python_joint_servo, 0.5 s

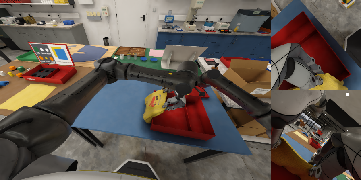R joints 41 58 -36 107 125 -51 -56, 582 -126 185, 3 56 -83, 3 83 56, 2, tips 16 36 135, 27 52 135, 5 56 137, -11 53 132. L joints 83 14 -69 108 83 -93 16, 448 -121 184, 2 56 -83, 3 82 56, 1, tips 17 -39 135, 26 -54 136, 8 -57 136, -11 -52 131. Torso joints 746. Base. Head 9 46. Camera 136 9 626, 69 10 -72, 15 -99 0
right.servo_j([0.723, 1.010, -0.625, 1.873, 2.182, -0.889, -0.986])
right.gripper.move(0.002)
right.move_thumb(0.016, 0.036, 0.135)
right.move_index(0.027, 0.052, 0.135)
right.move_middle(0.005, 0.056, 0.137)
right.move_ring(-0.011, 0.053, 0.132)
left.servo_j([1.448, 0.248, -1.210, 1.890, 1.448, -1.629, 0.285])
left.gripper.move(0.001)
left.move_thumb(0.017, -0.039, 0.135)
left.move_index(0.026, -0.054, 0.136)
left.move_middle(0.008, -0.057, 0.136)
left.move_ring(-0.011, -0.052, 0.131)
torso.move(0.746)
base.move(0.000, 0.000, 0.000)
head.move(0.149, 0.799)

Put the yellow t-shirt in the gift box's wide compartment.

right.servo_j([0.646, 1.018, -0.567, 1.808, 2.235, -0.967, -1.097])
right.gripper.move(0.000)
right.move_thumb(0.020, 0.071, 0.120)
right.move_index(0.020, 0.035, 0.127)
right.move_middle(0.005, 0.043, 0.130)
right.move_ring(-0.011, 0.052, 0.132)
left.servo_j([1.450, 0.149, -1.251, 1.778, 1.408, -1.602, 0.271])
left.gripper.move(0.000)
left.move_thumb(0.020, -0.072, 0.120)
left.move_index(0.020, -0.036, 0.127)
left.move_middle(0.006, -0.047, 0.131)
head.move(0.148, 0.799)
